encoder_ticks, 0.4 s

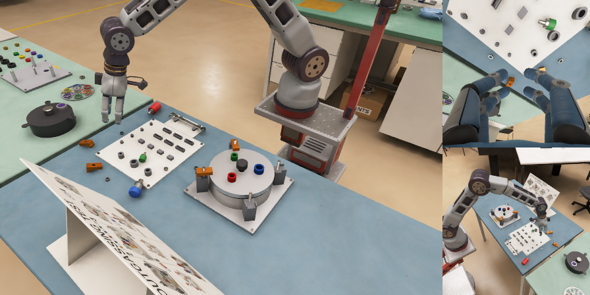R joints 30 35 87 -5 45 -73, 849 -356 133, 16 -17 -97, 70 71 -1, 26, tips 18 -21 146, 18 21 147, -18 21 146, -18 -21 146. Torso joints 421. Base. Camera 1278 368 665, -62 -45 -64, -60 80 2
2395,2448,3039,1988,2556,1221,26,18,-21,146,18,21,147,-18,21,146,-18,-21,146,421,0,0,2048

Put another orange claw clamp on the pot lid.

2395,2448,3040,1988,2556,1222,26,18,-22,146,18,21,147,-18,20,146,-18,-21,146,421,1,-83,2048
